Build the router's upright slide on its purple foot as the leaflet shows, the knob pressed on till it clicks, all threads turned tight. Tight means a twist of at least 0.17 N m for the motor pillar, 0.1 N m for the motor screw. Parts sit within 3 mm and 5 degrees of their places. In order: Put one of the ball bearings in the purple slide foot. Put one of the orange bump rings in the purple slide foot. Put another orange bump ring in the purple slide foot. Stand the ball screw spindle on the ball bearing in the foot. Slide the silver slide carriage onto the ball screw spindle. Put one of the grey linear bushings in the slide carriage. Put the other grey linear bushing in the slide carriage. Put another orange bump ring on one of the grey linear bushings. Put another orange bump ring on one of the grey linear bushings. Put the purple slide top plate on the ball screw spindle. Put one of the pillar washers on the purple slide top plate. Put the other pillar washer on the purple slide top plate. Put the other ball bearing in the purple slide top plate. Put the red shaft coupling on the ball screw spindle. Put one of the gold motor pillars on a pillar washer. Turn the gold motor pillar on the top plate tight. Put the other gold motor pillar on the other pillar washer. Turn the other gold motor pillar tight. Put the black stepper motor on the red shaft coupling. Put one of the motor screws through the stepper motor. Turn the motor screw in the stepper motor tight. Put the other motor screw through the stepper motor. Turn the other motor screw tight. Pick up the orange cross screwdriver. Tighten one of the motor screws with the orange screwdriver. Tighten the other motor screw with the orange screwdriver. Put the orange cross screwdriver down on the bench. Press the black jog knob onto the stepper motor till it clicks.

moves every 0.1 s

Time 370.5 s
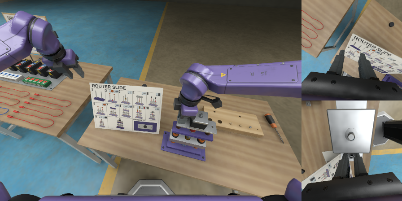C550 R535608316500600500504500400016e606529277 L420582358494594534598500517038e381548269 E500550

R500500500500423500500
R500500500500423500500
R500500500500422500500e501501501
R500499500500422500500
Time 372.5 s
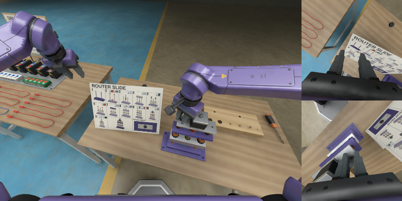C550 R535608315500600500422500563016e609535279 L420582358494594534598500517038e381548269 E500550

R500500500500422500500
R500500500500422500500
R500500500500422499500
R500500500500426499500
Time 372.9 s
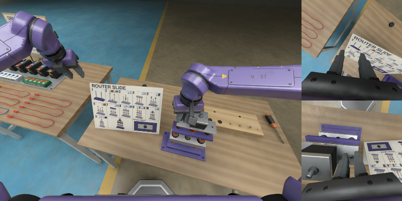C550 R535608315500600500401500488016e610535280 L420582358494594534598500517038e381548269 E500550

R500500500500445499500e501505503
R500500500500467500500
hold
R500500500500495500490
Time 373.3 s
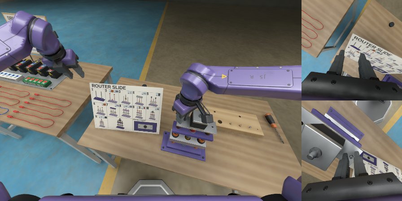C550 R535608316500600500417500445016e610536280 L420582358494594534598500517038e381548269 E500550

hold
hold
hold
R500500499500504500496
R500500499500523500500
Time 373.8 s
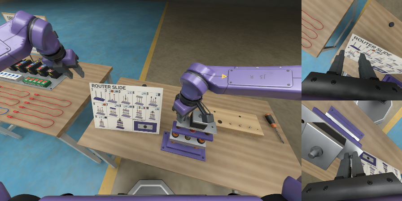C550 R535608316500600500418500443010e610536280 L420582358494594534598500517038e381548269 E500550

R500500499500546500500
R500500499500565500500
R500500499500575500500
R500500499500579500500
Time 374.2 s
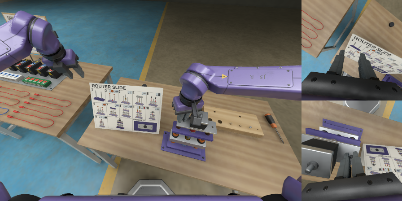C550 R535608316500600501400500492010e610536280 L420582358494594534598500517038e381548269 E500550

R500500499500580501500
R500500499500580501500
R500500499500580501500
R499500499500581500500
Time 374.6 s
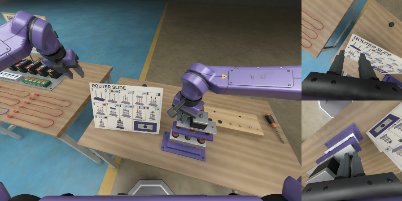C550 R535608316500600501427500568010e610536280 L420582358494594534598500517038e381548269 E500550

R499500499500581500500
R499500499500581500500
R499500499500581501500
R499500499500581501500
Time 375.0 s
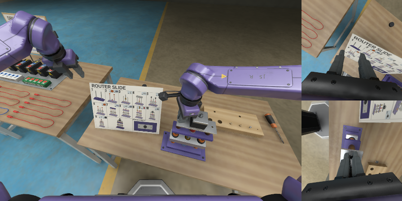C550 R535608316500600500501500600010e609536280 L420582358494594534598500517038e381548269 E500550

R499500499500581501500
R499500499500580500500
R499500499500580500500
R499500499500580500500
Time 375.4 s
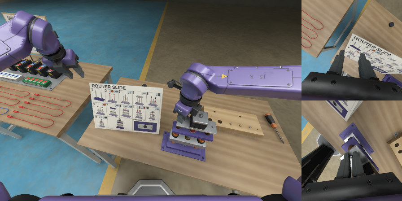C550 R535608316500600500575500566010e609536280 L420582358494594534598500517038e381548269 E500550

R499500499500581500500
R500500499500581500500
R500500499500581500500
R500500499500581500500
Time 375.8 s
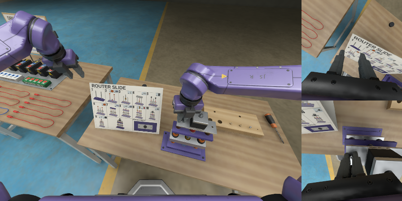C550 R535608316500600500599500489010e610536280 L420582358494594534598500517038e381548269 E500550

R500500499500581500500
R500500499500581500500
R500500499500581500500
R500500499500580500500
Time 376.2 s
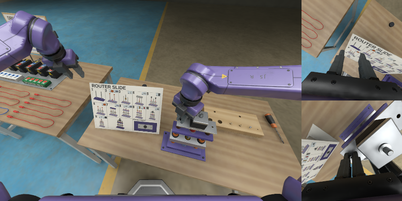C550 R535608316500600500559500419010e610536280 L420582358494594534598500517038e381548269 E500550

R500500499500580500500
R500500499500580500500e498495499
R500500499500577500500
R500500499500558500500
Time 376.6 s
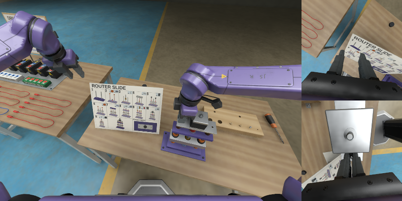C550 R535608316500600500481500402010e609535280 L420582358494594534598500517038e381548269 E500550

R500500499500535500500
hold
hold
hold
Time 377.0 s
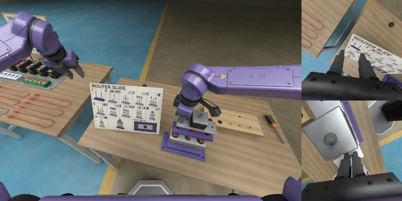C550 R535608316500600500452500412010e609535279 L420583358494594534598500517038e381548269 E500550

hold
R500500499500500500510
R500500499500500500507
R500499500500496500500
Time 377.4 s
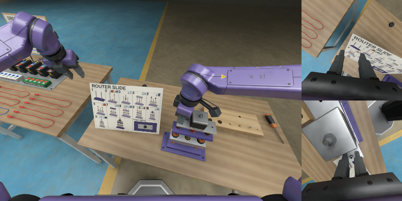C550 R535608315500600500451500413017e609535280 L420582358494594534598500517038e381548269 E500550

R500500500500477500500
R500500501500454500500
R500500500500435500500
R500500500500425500500
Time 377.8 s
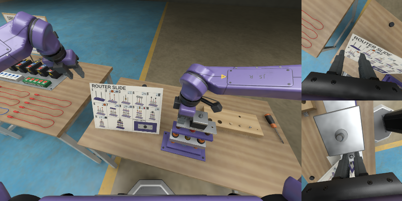C550 R535608315500600500484500401017e609535280 L420582358494594534598500517038e381548269 E500550

R500499500500421500500
R500500500500420500500
R500500500500419500500
R500500500500419500500
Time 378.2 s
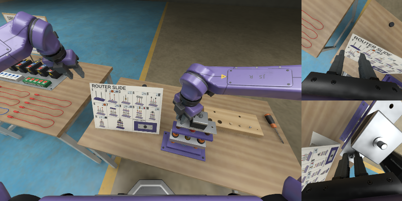C550 R535608316500600500561500420017e609536280 L420582358494594534598500517038e381548269 E500550

R500500500500419500500
R500500500500419500500
R500500500500419500500
R500500500500419500500
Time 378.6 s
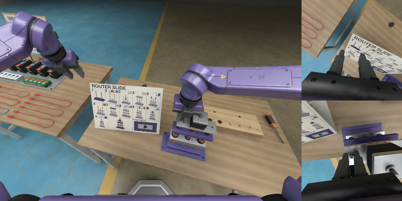C550 R535608316500600500600500492017e609536280 L420582358494594534598500517038e381548269 E500550

R500500500500419500500
R500500500500419500500
R500500499500419500500
R500500499500420500500
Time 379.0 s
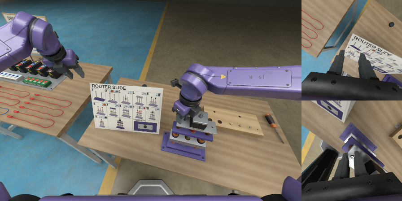C550 R535608316500600500573500568017e609536280 L420582358494594534598500517038e381548269 E500550

R500500500500420500500
R500500500500420500500
R500499500500419500500
R500499500500419500500
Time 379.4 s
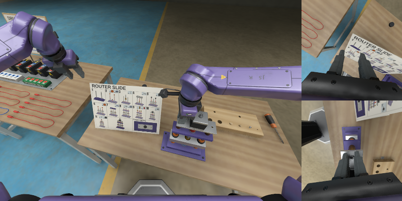C550 R535608315500600500499500600017e610536281 L420582358494594534598500517038e381548269 E500550

R500499500500419500500
R500500500500419500500
R500500500500419500500
R500500500500419500500
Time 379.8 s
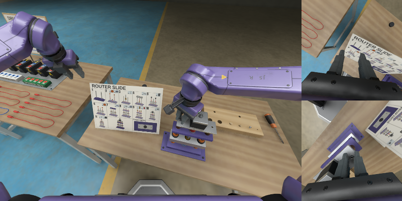C550 R535608315500600500432500574017e610537281 L420582358494594534598500517038e381548269 E500550

R500500500500419500500
R501500500500419500500
R501500500500419499500
R501500500500424499490
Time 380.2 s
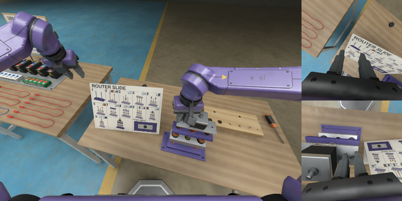C550 R535608316500600500401500489017e610537280 L420582358494594534598500517038e381548269 E500550

R500500500500444499500
R500500500500470500500e497495498
R500500500500508500500
R499500500500539500496
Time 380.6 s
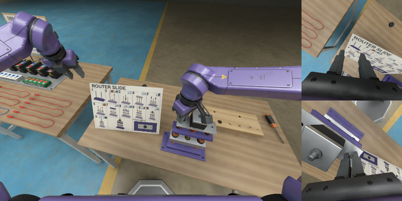C550 R535608316500600500415500447010e610536280 L420582358494594534598500517038e381548269 E500550

R499500500500563500500
R499500500500574500500
R499500500500578500500
R500500500500580500500
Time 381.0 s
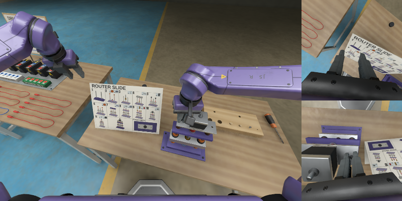C550 R535608316500600500401500512010e609535280 L420582358494594534598500517038e381548269 E500550

R500500500500580500500
R500500500500581500500
R500500500500581500500
R500500500500581500500
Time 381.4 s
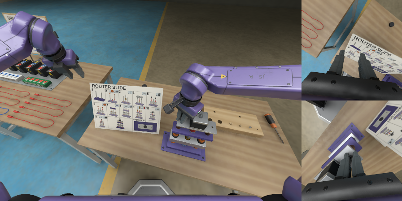C550 R535608316500600500442500582010e609535280 L420582358494594534598500517038e381548269 E500550

R500500500500581500500e498496498
R500500499500580500500
R500500499500580500500
R500500499500580500500
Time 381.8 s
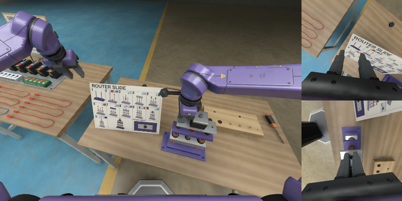C550 R535608316500600500521500598010e609534279 L420582358494594534598500517038e381548269 E500550

R500500499500581500500
R500500499500581500500
R500500499500581500500
R500500499500581500500
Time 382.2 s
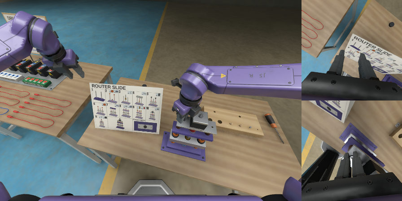C550 R535608316500600500587500550010e608533279 L420582358494594534598500517038e381548269 E500550

R500500498500581500500
R500500498500581500500
R500500498500581500500
R500500498500580500500
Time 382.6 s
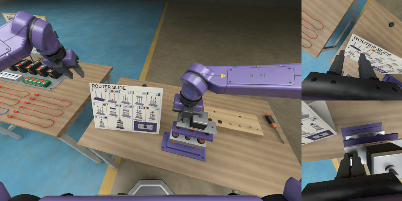C550 R535608316500600500595500469010e608533279 L420582358494594534598500517038e381548269 E500550

R499500498500580500500e497494498
R499500498500580500500
R499500498500581500500
R499500499500581500500
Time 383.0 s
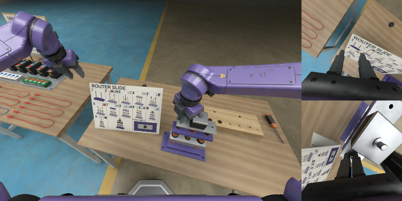C550 R535608316500600500551500414010e607531278 L420582358494594534598500517038e380548269 E500550

R499500499500581501500
R499500499500577501500
R499500499500558501500
hold
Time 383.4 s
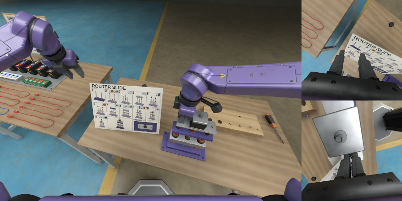C550 R535608316500600500464500407010e607530278 L420582358494594534598500517038e381548269 E500550

hold
hold
hold
hold
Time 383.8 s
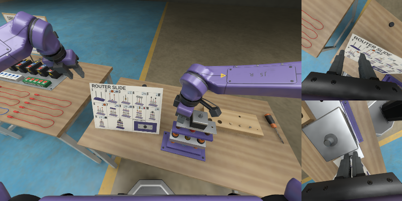C550 R535608316500600500452500412010e607530277 L420582358494594534598500517038e380548269 E500550

R499500499500500500510
R499500499500500500507
R499500500500496500500
R500500500500477500500
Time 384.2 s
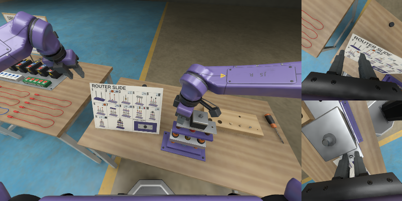C550 R535608315500600500452500412017e607530278 L420582358494594534598500517038e381548269 E500550

R500500500500454500500
R500500500500435500500
R500500500500425500500
R500500500500421500500
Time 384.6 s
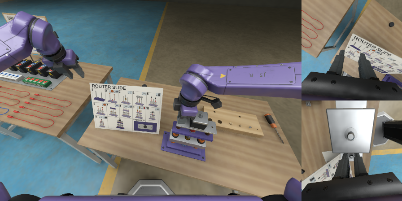C550 R535608315500600500504500400017e607531278 L420582358494594534598500517038e381548269 E500550

R500500500500420500500
R500500500500419500500
R500499500500419500500
R500499500500419500500
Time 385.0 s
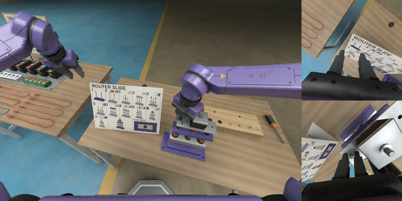C550 R535608315500600500576500435017e608533279 L420582358494594534598500517038e381548269 E500550

R500499500500420500500
R500500500500420500500
R500500500500420500500
R501500500500419500500
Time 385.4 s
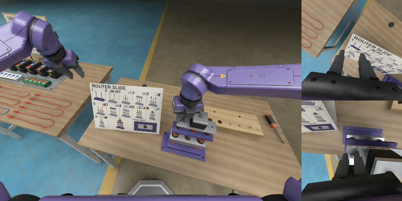C550 R535608315500600500599500512017e608533279 L420582358494594534598500517038e381548269 E500550

R501500500500419500500
R500500500500419500500
R500500500500419500500
R500500500500419500500
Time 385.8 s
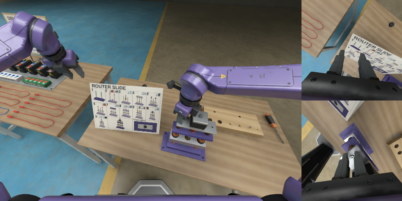C550 R535608316500600500557500582017e609534280 L420582358494594534598500517038e381548269 E500550

R500500500500420500500
R500500500500420500500
R500500500500420500500
R500500500500419500500
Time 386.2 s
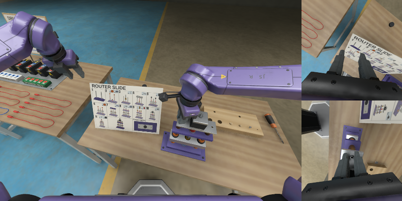C550 R535608316500600500479500598017e609535280 L420582358494594534598500517038e381548269 E500550

R500500500500419500500
R500500500500419500500
R500500499500419500500
R500500499500420500500
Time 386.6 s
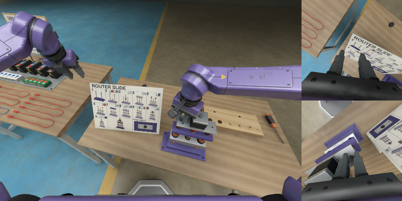C550 R535608316500600500413500550017e610536280 L420582358494594534598500517038e381548269 E500550

R500500499500420500500
R500500500500420499500
R500500500500423499500
R500500500500442499500
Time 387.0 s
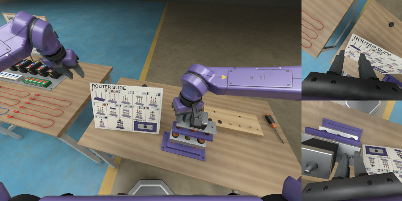C550 R535608315500600500405500470017e610536280 L420582358494594534598500517038e381548269 E500550

hold
hold
R500499500500495500490
hold
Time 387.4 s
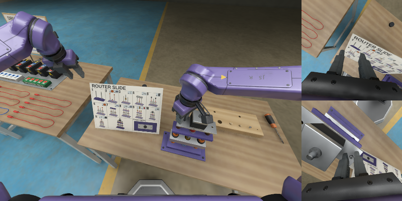C550 R535608315500600500418500443017e610536280 L420582358494594534598500517038e381548269 E500550

hold
hold
R499499499500504500496
R499499499500523500500
R499500499500545500500
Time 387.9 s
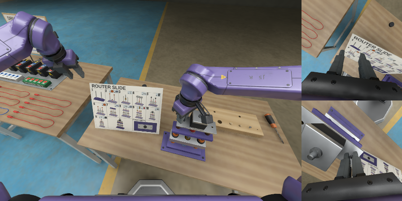C550 R535608315500600500416501446009e609536280 L420582358494594534598500517038e380548269 E500550

R499500499500565501500
R499500499500575501500
R500500499500580501500
R500500500500581501500
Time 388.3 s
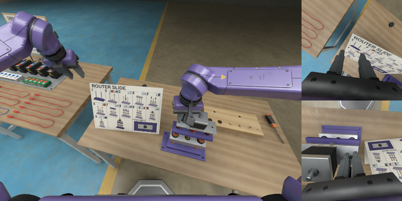C550 R535608316500600500401500512009e609536280 L420582358494594534598500517038e380548269 E500550

R500500500500581500500
R500500499500581500500
R500500499500581500500
R500500499500581500500
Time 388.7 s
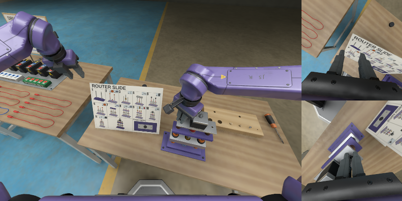C550 R535608316500600500443500582009e609536280 L420582358494594534598500517038e381548269 E500550

R500500499500581500500
R500500499500581500500
R500500499500581500500
R500500499500580500500
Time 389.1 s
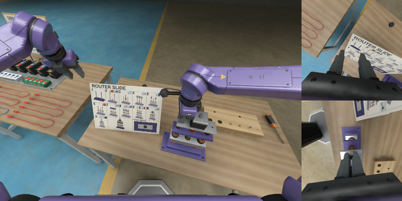C550 R535608316500600500522500597009e609536280 L420582358494594534598500517038e381548269 E500550

R500500499500580500500
R500500499500580500500
R500500499500581500500
R500500499500581500500
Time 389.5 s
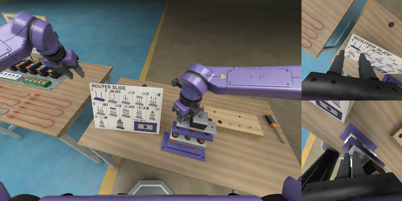C550 R535609316500600500587500549009e609536280 L420582358494594534598500517038e381548269 E500550

R500500499500581500500
R500500499500581500500
R500500499500581500500
R500500499500581500500
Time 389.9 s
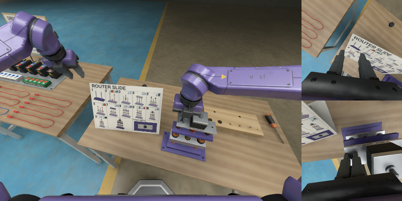C550 R535609316500600500595500469009e609535280 L420582358494594534598500517038e381548269 E500550

R500500499500580500500
R499500499500580500500
R499500499499580500500
R499500499499581500500
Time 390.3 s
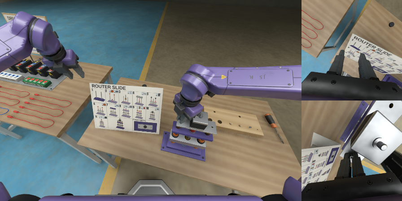C550 R535609316500600501541501409009e609535280 L420582358494594534598500517038e380548269 E500550

R499500499499581500500
R499500499500577500500
R499500499500558500500
hold
